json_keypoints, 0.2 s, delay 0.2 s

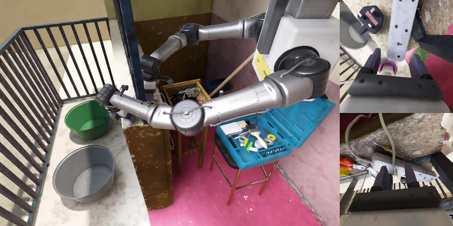R 597 31 1120, 12 3 -99, -25 97 0, 38. L 680 174 1101, -12 -32 -94, -94 33 0, 70. Base. Camera 382 766 1686, 11 -73 -67, -99 -12 -4
{"right": {"points": [582.2, 27.2, 1239.4, 603.8, 3.2, 1120.2, 589.2, 59.3, 1120.4]}, "left": {"points": [693.7, 213.0, 1213.5, 637.2, 188.9, 1101.0, 722.2, 159.4, 1100.6]}, "base": [0.0, 0.0, 0.000]}

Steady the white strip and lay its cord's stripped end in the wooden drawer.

{"right": {"points": [600.7, 31.1, 1222.6, 617.6, 6.3, 1102.9, 603.0, 62.3, 1103.2]}, "left": {"points": [690.6, 204.2, 1186.1, 653.2, 173.2, 1073.5, 700.6, 157.3, 1073.3]}, "base": [0.0, -0.1, 0.000]}
